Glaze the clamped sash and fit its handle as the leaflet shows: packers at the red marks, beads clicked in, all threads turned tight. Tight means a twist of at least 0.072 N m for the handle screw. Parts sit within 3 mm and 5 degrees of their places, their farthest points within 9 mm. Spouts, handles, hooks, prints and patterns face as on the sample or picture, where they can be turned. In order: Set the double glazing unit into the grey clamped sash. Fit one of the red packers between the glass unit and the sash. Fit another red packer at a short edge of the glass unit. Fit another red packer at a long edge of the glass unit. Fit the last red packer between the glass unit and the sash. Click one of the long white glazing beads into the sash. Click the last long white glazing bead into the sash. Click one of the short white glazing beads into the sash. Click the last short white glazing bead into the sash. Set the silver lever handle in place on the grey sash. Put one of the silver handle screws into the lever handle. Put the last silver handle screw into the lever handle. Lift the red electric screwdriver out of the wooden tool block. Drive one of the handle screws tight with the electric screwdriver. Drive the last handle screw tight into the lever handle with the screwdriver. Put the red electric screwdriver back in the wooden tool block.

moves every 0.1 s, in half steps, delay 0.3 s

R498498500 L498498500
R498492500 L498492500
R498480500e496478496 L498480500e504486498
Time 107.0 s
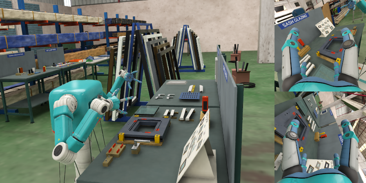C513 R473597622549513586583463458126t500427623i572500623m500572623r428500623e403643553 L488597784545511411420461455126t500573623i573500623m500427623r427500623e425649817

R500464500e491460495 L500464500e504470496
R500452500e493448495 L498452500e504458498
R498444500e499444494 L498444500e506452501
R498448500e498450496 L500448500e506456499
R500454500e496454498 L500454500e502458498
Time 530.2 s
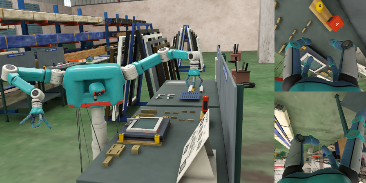C513 R341633629507582444576459450013t500486611i596500609m500513611r404500609e281556690 L600601720498600500596502474063t500539623i539500623m500462623r462500623e552546773

hold
hold
hold
hold
hold
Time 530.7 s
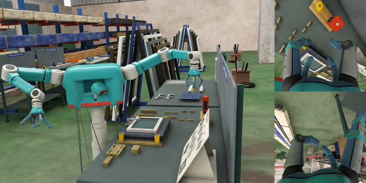C513 R341633629507582444576459450013t500486611i596500609m500513611r404500609e281556690 L600601720498600500596502474063t500539623i539500623m500462623r462500623e552546773

hold
hold
hold
hold
hold
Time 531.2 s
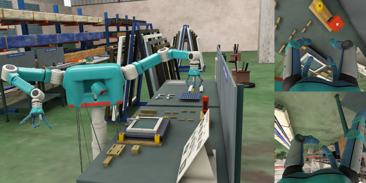C513 R341633629507582444576459450013t500486611i596500609m500513611r404500609e281556690 L600601720498600500596502474063t500539623i539500623m500462623r462500623e552546773

hold
hold
hold
hold
hold
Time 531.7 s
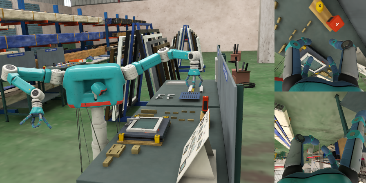C513 R341633629507582444576459450013t500486611i596500609m500513611r404500609e281556690 L600601720498600500596502474063t500539623i539500623m500462623r462500623e552546773

hold
hold
hold
hold
hold
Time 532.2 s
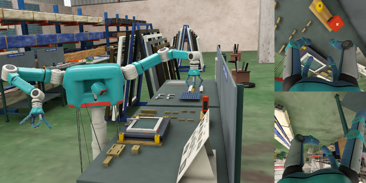C513 R341633629507582444576459450013t500486611i596500609m500513611r404500609e281556690 L600601720498600500596502474063t500539623i539500623m500462623r462500623e552546773

hold
hold
hold
hold
hold
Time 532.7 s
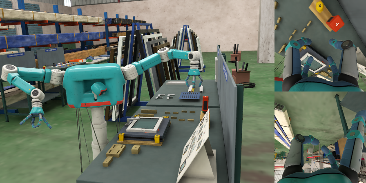C513 R341633629507582444576459450013t500486611i596500609m500513611r404500609e281556690 L600601720498600500596502474063t500539623i539500623m500462623r462500623e552546773

done
